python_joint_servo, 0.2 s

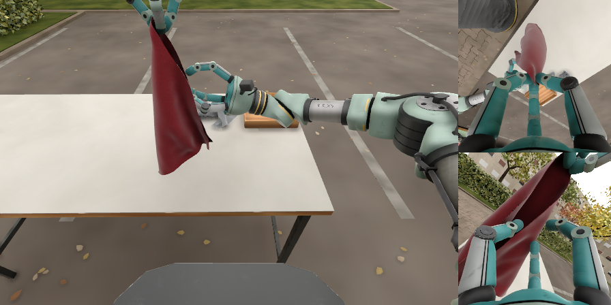R joints 90 23 -108 79 -120 -55 -40, 570 92 1151, 1 97 26, 98 -6 20, 44, tips 0 -30 147, 26 15 146, -26 15 147. L joints 131 11 -110 47 -107 140 56, 553 127 1282, 0 1 -100, 27 96 1, 0, tips 0 10 145, 7 -5 144, -4 -4 144. Torso joints 360. Base. Head 0 45. Camera 109 0 1397, 70 0 -71, 0 -100 0
right.servo_j([1.575, 0.409, -1.890, 1.382, -2.089, -0.966, -0.704])
right.gripper.move(0.044)
right.move_thumb(0.000, -0.030, 0.147)
right.move_index(0.026, 0.015, 0.146)
right.move_middle(-0.026, 0.015, 0.147)
left.servo_j([2.283, 0.186, -1.925, 0.827, -1.869, 2.442, 0.982])
left.gripper.move(0.000)
left.move_thumb(0.000, 0.010, 0.145)
left.move_index(0.007, -0.005, 0.144)
left.move_middle(-0.004, -0.004, 0.144)
torso.move(0.360)
base.move(0.000, 0.000, 0.000)
head.move(0.002, 0.784)

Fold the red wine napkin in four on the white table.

right.servo_j([1.545, 0.429, -1.883, 1.418, -2.081, -0.932, -0.772])
right.move_index(0.026, 0.015, 0.147)
left.move_thumb(0.000, 0.003, 0.141)
left.move_index(-0.002, 0.001, 0.138)
left.move_middle(0.004, 0.002, 0.138)
head.move(0.003, 0.784)
